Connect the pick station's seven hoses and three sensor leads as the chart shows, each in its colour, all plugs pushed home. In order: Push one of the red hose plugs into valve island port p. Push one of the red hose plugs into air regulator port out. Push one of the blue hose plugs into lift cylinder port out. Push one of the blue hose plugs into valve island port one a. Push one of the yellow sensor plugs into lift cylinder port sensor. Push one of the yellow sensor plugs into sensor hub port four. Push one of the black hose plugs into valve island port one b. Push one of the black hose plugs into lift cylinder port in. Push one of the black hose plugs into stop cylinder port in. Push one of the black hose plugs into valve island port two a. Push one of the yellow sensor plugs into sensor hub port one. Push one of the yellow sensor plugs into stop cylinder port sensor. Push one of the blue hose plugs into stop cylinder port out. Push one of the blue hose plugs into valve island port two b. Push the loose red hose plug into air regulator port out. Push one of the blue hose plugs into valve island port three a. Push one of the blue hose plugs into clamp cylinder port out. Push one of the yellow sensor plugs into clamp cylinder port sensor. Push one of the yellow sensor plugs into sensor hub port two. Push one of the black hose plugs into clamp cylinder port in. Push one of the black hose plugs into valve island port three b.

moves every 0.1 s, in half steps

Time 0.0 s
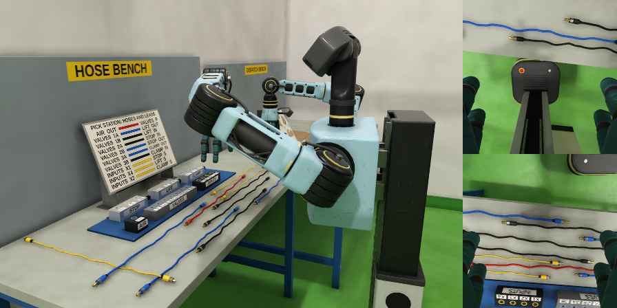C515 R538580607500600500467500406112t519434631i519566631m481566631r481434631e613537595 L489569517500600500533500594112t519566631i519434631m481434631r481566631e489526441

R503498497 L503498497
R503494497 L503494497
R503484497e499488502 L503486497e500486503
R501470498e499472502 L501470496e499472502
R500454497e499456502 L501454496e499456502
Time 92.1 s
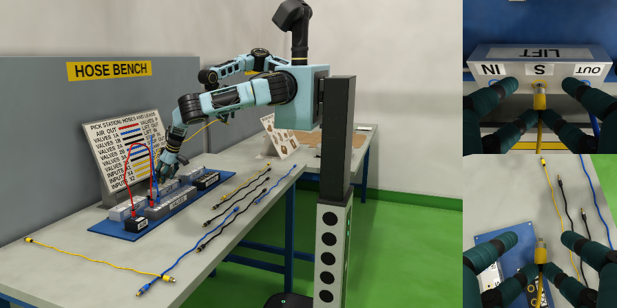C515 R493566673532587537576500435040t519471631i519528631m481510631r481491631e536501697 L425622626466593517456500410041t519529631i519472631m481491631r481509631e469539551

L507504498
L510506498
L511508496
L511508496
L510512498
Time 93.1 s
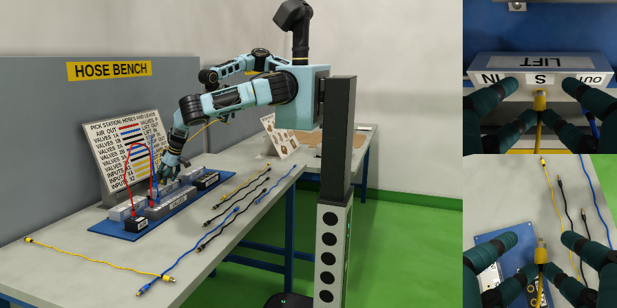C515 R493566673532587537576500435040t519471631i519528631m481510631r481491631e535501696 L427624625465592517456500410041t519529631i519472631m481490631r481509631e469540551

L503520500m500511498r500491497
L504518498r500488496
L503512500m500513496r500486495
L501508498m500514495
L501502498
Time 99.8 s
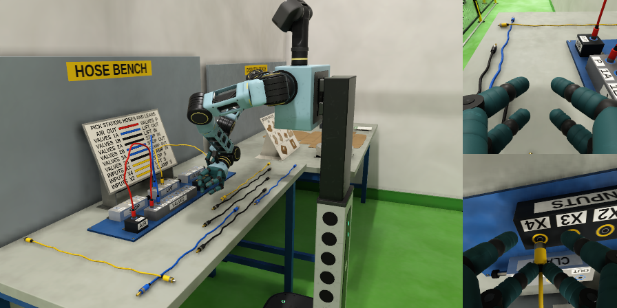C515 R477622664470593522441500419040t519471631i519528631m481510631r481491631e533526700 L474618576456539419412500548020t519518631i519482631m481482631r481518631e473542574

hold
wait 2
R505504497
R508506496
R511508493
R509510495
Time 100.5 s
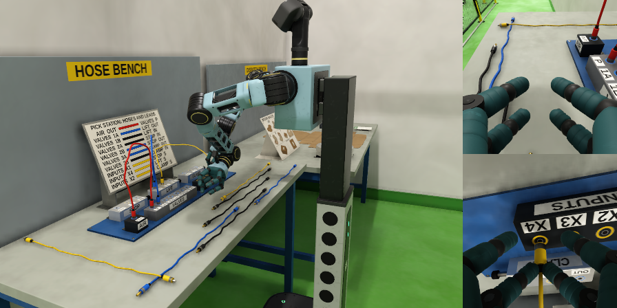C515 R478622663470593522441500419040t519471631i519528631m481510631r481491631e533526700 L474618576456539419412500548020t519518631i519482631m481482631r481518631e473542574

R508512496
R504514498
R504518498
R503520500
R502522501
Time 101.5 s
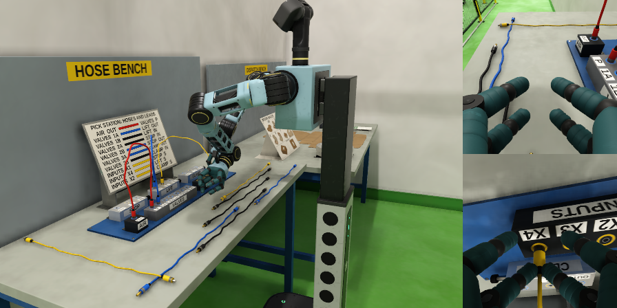C515 R478624663469592522441500419040t519471631i519528631m481509631r481490631e533528700 L474618576456539419412500548020t519518631i519482631m481482631r481518631e473542574

R504498501
R504494501
R504494501
hold
R503496500m500494497r500505498
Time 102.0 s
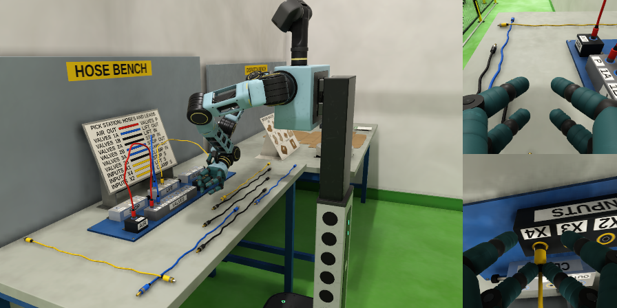C515 R478624663470593522441500419040t519471631i519528631m481510632r481491631e533528700 L474618576456539419412500548020t519518631i519482631m481482631r481518631e473542574

Rm500491496r500508497
Rm500488494r500510495 L503500500
Rt500506501i500495500m500499500r500501500
Rt500511501
Rt500507500i500495500
Rt500506499i500495500m500498499r500502499
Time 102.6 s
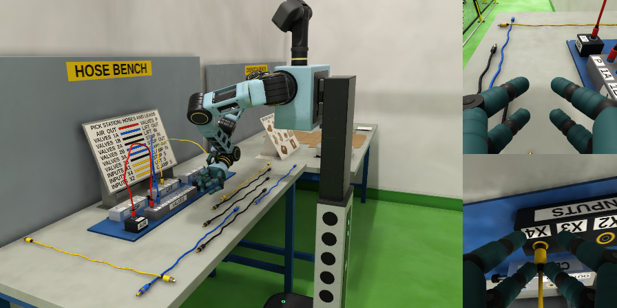C515 R479623663470593521441500419027t519480631i519523631m481511632r481490632e533527700 L474618577456539419412500548020t519518631i519482631m481482631r481518631e473542574

R504496498i500495500
R514482493500498497500t500502500i500495500m500507499r500492499 L500500497
R527466486495494493500m500509499r500490499 L498502496503502500500
R548446480490484484500m500508499 L497506495
R563438480483474476500m500503500r500496500 L497508495506502499500
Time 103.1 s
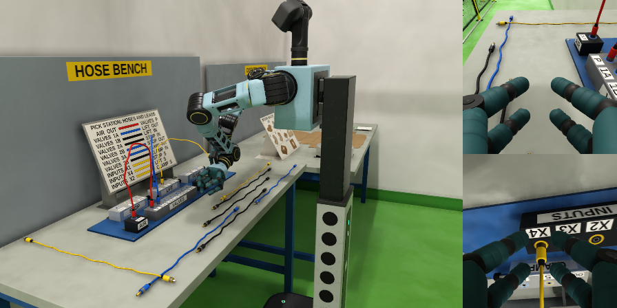C515 R484617661474595517446500416020t519482631i519518631m481519631r481481631e535524703 L473619576456540420412500548020t519518631i519482631m481482631r481518631e473542574

R574440486481462466500e539454540 L497510495
R575452494479454459500r500501500 L498508496
R571466504482450456500 L500508497503498500500
R569478513486448455500 L501508498
R566488521488446454500 L503506500
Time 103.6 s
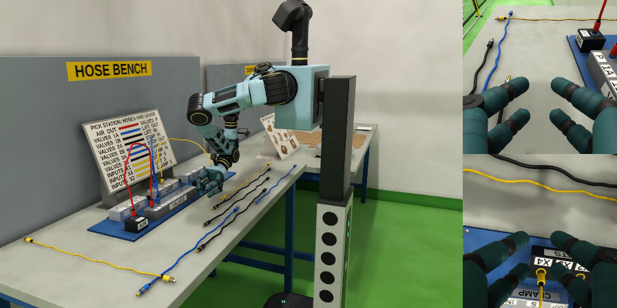C515 R499609660500600500477500403019t519482631i519518631m481518631r481482631e543517711 L473621575457542420412499548020t519518631i519482631m481482631r481518631e473542573

R562496525494446454500 L503506500502500501500
R558502530497446453500 L503504500
R557506534501446454500 L503504500502500501500
R556510536504444454500e478510482 L503504500
R555512537508444455500 L503504500
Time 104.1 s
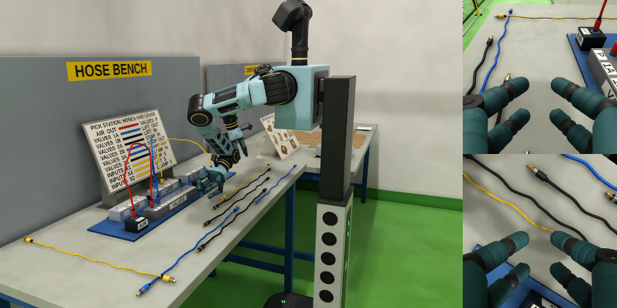C515 R512610668532595505518499402019t519482631i519518631m481518631r481482631e543520711 L473622576456542421412498548020t519518631i519482631m481482631r481518631e473543573

R554516539513444456500 L503504500
R552518540516446459500 L503504500
R551520542520446460500 L504504501
R550522543522446461500
R550526543526446462500e468538463 L504502501e502502501
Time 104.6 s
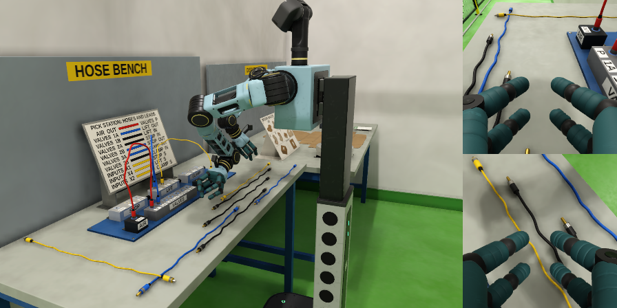C515 R523613677551579533555499416019t519482631i519518631m481518631r481482631e537523705 L473623576456542421412498548020t519518631i519482631m481482631r481518631e473544573

R550528543530446463500e469546462 L504500501497500500500e505506509
R548532542534446465500 L504500501
R545534540537448468500 L504500501497500500500
R540534536537454471500 L504500501497500500500
R534530531536460475500 L503500503
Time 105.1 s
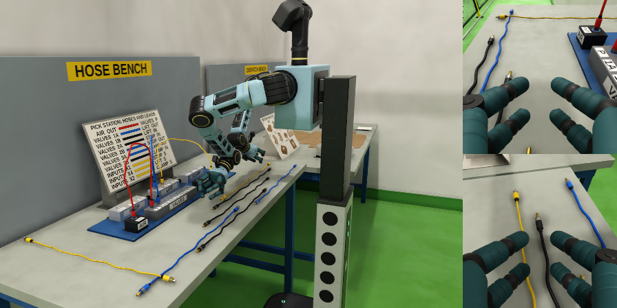C515 R533620687549553569581500442019t519482631i519518631m481518631r481482631e530533696 L474623576456540420412499548020t519518631i519482631m481482631r481518631e474545575

R527526524532468480500 L503500503496500502500
R517520517524476486500
R511512509515486491500
hold
R503500500503498500500
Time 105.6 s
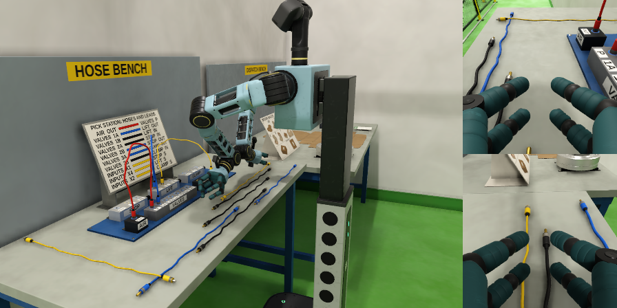C515 R535623690543539581588500453019t519482631i519518631m481518631r481482631e528540688 L474623577456539419412499548020t519518631i519482631m481482631r481518631e475545576

hold
hold
B500499500
B498491500
B496477501
B494465502
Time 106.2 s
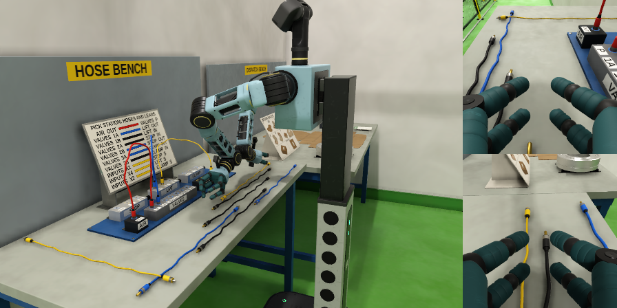C515 R537622692543538582588500453019t519482631i519518631m481518631r481482631e530540691 L476624579456540419412500547020t519518631i519482631m481482631r481518631e477546579

B494462502
B495469501
hold
hold
hold
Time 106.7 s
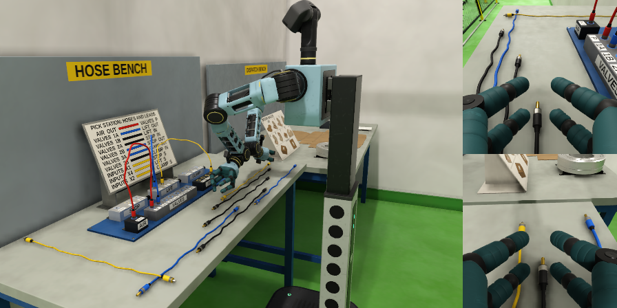C515 R545623704543540581589500453019t519482631i519518631m481518631r481482631e537540701 L484623591456538419412499547020t519518631i519482631m481482631r481518631e484545588

hold
hold
hold
hold
hold
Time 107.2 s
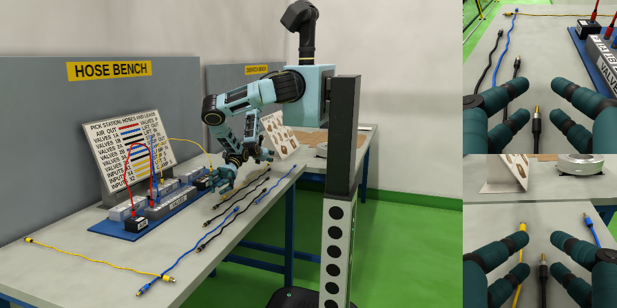C515 R545623703543539582589500454019t519482631i519518631m481518631r481482631e537540701 L484623590456539419412499547020t519518631i519482631m481482631r481518631e484546588

hold
hold
hold
hold
hold
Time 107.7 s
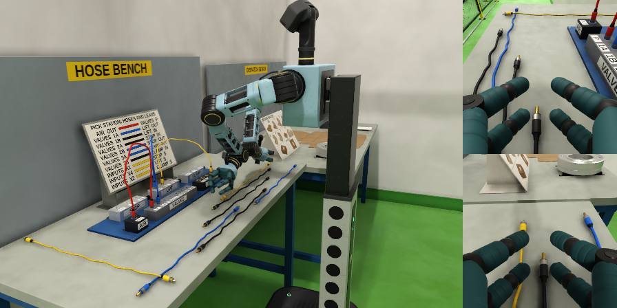C515 R544623703543539582589500454019t519482631i519518631m481518631r481482631e536540701 L483623589456539419412499547020t519518631i519482631m481482631r481518631e484546588

R507512504 L504510498
R512524507 L504524498
R515540513500502500500 L507540498
R515550513 L508548499
R512554510e515546497 L508550499
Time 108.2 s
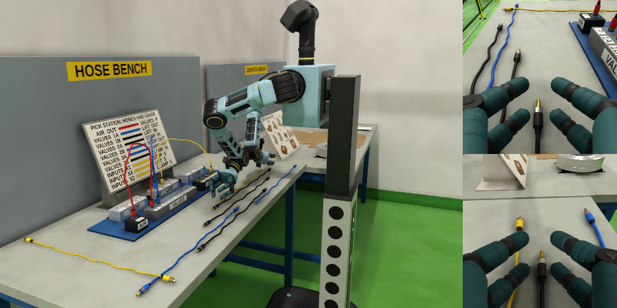C515 R546629705544539581588500453019t519482631i519518631m481518631r481482631e538545701 L484629589457539419412500547020t519518631i519482631m481482631r481518631e486550589

R509550505e518548500 L506548499
R506540502 L503538500501502498500
R504530501 L501528498
L501516498
hold
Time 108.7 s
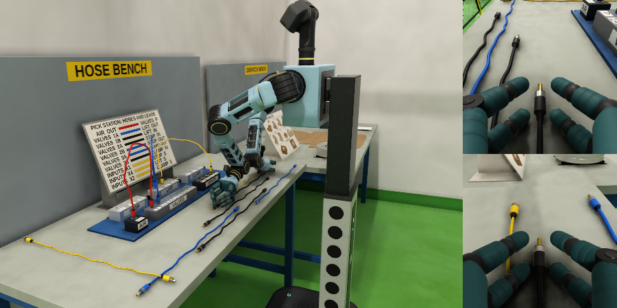C515 R547637705544538581588500453019t519482631i519518631m481518631r481482631e540552700 L485637589456539419412500547020t519518631i519482631m481482631r481518631e489555591

hold
L503502500500500500500
R500502500
hold
Rt500505500i500495500m500494500r500505500 Lt500495500i500505500m500505500r500495500
L500500500
Rt500505500i500495500 Lt500495500i500505500
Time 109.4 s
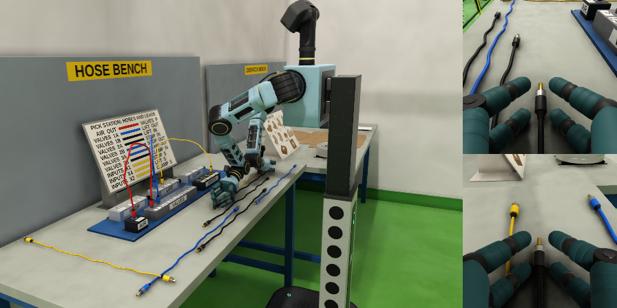C515 R547637705544539581588500453013t519486631i519515631m481518632r481484631e540552700 L485637589456539419412500548014t519515631i519485631m481483631r481517631e490556591

R500502500t500504500i500496500m500493499r500505500 Lt500496500i500505500m500506500r500494500
Rt500507497i500490496m500487495r500510496 L500500500t500497499i500505498m500506498r500494498
Rt500514493i500479489m500475488r500521490 Lt500489495i500517492m500518492r500482492
Rt500518491i500473485m500469483r500526485 Lt500482491i500526485m500528485r500473485
Rt500512494i500482490m500476487r500520489 Li500523487m500525486
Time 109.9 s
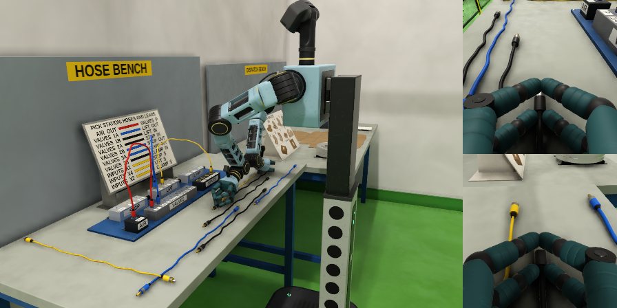C515 R547637705544539581588500453000t519494628i519505628m481511630r481492629e540552700 L485637589456539419412500548000t519507629i519495628m481491630r481510630e489556591

Rt500510495i500484491m500477488r500518490 Lt500489494i500517490m500522488r500478488
Rt500509496i500485492m500479490r500517491 Lt500490496i500515492m500520490r500480490
Rt500508496i500486493m500480490r500516492 Lt500491496i500514493m500519491r500481491
Rt500508497i500487494m500481491 Lt500492496i500513493m500518491r500482491
Rt500507497i500488494m500482492r500515493 Lt500492497i500513494m500517492r500483492
Rr500514493 Lt500504502i500494503m500498501r500501501
Rt500496502i500506502m500499501r500497502
Lr500500502
Ri500505502r500497502 Lt500502501m500499501
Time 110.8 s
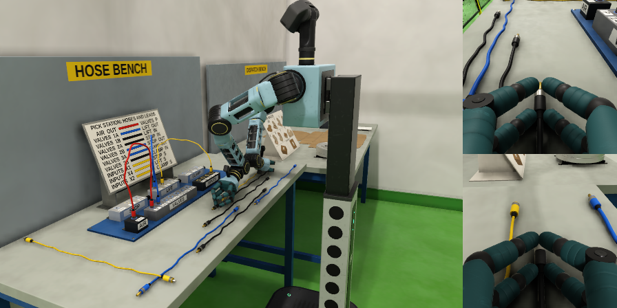C515 R547637705544539581588500453000t519491630i519508630m481511631r481490630e540552700 L485637589456539419412500548002t519510631i519491631m481489631r481511631e489555591

Rt500498501r500498502
Ri500501501
Lt500508500i500492500m500506498r500494498
Rr500499501 Lt500518500i500490500m500511497r500490496
Li500490500m500515495r500487494
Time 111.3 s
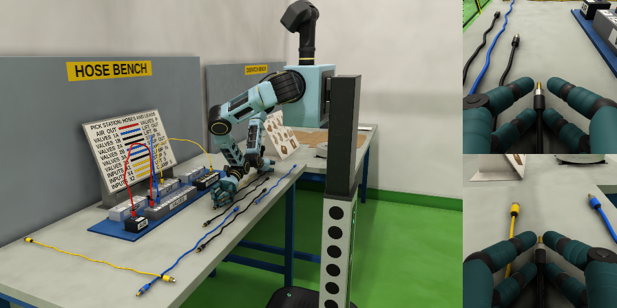C515 R547637705543539581588500453005t519490631i519510631m481511631r481489631e540552700 L485637589456539419412500548016t519518631i519485631m481490631r481510632e489555591

Rm500498500 Li500488500m500515494r500485493
Li500490500m500517492r500483492
Lm500517492
Rr500499500
hold
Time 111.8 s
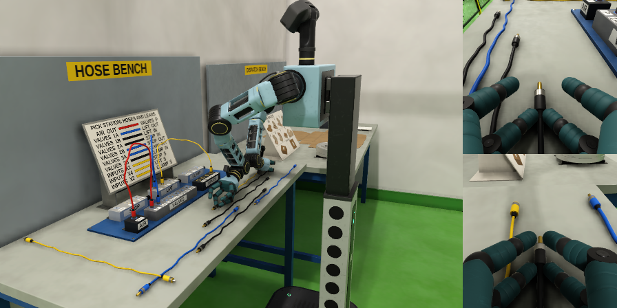C515 R547637705543539581588500453005t519490631i519510631m481511632r481489631e540552700 L485637589456539419412500548040t519529631i519472631m481491631r481510632e489555591

Rm500498499
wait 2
Rt500483500i500510500m500493498r500508498
Rt500482500m500489496r500512496
Ri500510500m500485495r500514495
Ri500512500m500484494r500515494
